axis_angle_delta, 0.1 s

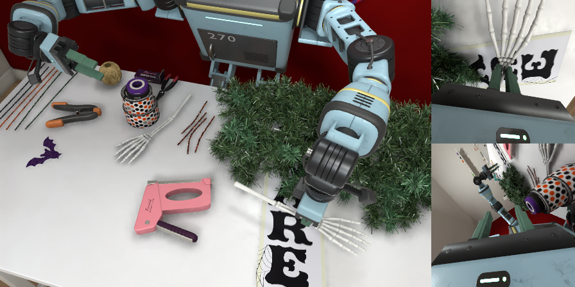R 493 -283 205, 11 97 -20, -36 -15 -92, 50. L 684 296 65, -1 0 -100, 97 -25 -1, 11. Camera 1084 197 762, -61 -17 -77, -27 96 0

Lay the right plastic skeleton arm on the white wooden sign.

right position: 0.0 0.0 0.0
left position: 0.2 0.7 -3.0; rotation: 0.10 -0.29 0.95 1.4; gripper: 0.0
